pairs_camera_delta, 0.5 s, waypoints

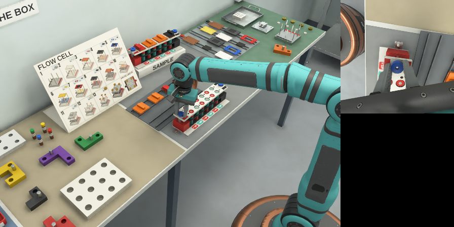R 44 -3 1388, -3 73 68, -94 -25 23, 24. Camera 1030, 3 -73 -68

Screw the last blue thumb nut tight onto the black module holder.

position x=+0 y=+0 z=+0 rotation rx=-0.3 ry=+6.7 rz=+6.1 grip=-10
